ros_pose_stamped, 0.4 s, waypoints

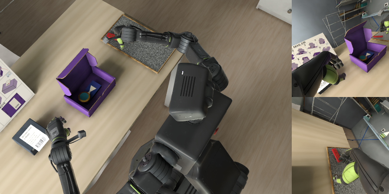R 556 -281 881, 0 1 -100, 79 -62 0, 50, tips 15 14 124, 21 80 126, 4 80 125, -12 81 122, -27 82 109. L 469 239 952, 11 -40 -91, -92 31 -25, 21, tips 15 -29 124, 22 -65 125, 4 -65 125, -13 -65 122, -27 -68 109. Base. Camera -39 487 2306, 20 -37 -91, -84 -55 4
right_pose: {position: {x: 0.5556, y: -0.2813, z: 0.8813}, orientation: {x: -0.900, y: -0.436, z: -0.003, w: 0.004}}
right_gripper: {position: 0.0505}
right_thumb: {thumb_x: 0.0150, thumb_y: 0.0141, thumb_z: 0.1243}
right_index: {index_x: 0.0209, index_y: 0.0797, index_z: 0.1257}
right_middle: {middle_x: 0.0039, middle_y: 0.0796, middle_z: 0.1252}
right_ring: {ring_x: -0.0124, ring_y: 0.0806, ring_z: 0.1217}
right_little: {little_x: -0.0274, little_y: 0.0823, little_z: 0.1090}
left_pose: {position: {x: 0.4690, y: 0.2391, z: 0.9518}, orientation: {x: 0.554, y: -0.805, z: 0.201, w: 0.068}}
left_gripper: {position: 0.0215}
left_thumb: {thumb_x: 0.0152, thumb_y: -0.0289, thumb_z: 0.1241}
left_index: {index_x: 0.0215, index_y: -0.0654, index_z: 0.1252}
left_middle: {middle_x: 0.0043, middle_y: -0.0652, middle_z: 0.1249}
left_ring: {ring_x: -0.0128, ring_y: -0.0654, ring_z: 0.1220}
left_little: {little_x: -0.0273, little_y: -0.0677, little_z: 0.1094}
base: {forward: 0.0000, left: 0.0000, turn_left: 0.000}

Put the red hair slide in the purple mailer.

right_pose: {position: {x: 0.6163, y: -0.3227, z: 0.8739}, orientation: {x: -0.978, y: -0.211, z: -0.006, w: 0.004}}
right_thumb: {thumb_x: 0.0150, thumb_y: 0.0145, thumb_z: 0.1243}
right_index: {index_x: 0.0210, index_y: 0.0798, index_z: 0.1257}
right_middle: {middle_x: 0.0031, middle_y: 0.0797, middle_z: 0.1252}
right_ring: {ring_x: -0.0124, ring_y: 0.0804, ring_z: 0.1216}
right_little: {little_x: -0.0274, little_y: 0.0821, little_z: 0.1090}
left_pose: {position: {x: 0.4691, y: 0.2392, z: 0.9516}, orientation: {x: 0.554, y: -0.805, z: 0.201, w: 0.068}}
left_gripper: {position: 0.0216}
left_thumb: {thumb_x: 0.0153, thumb_y: -0.0289, thumb_z: 0.1241}
left_index: {index_x: 0.0210, index_y: -0.0647, index_z: 0.1254}
left_middle: {middle_x: 0.0043, middle_y: -0.0651, middle_z: 0.1248}
left_ring: {ring_x: -0.0128, ring_y: -0.0653, ring_z: 0.1220}
left_little: {little_x: -0.0274, little_y: -0.0671, little_z: 0.1094}
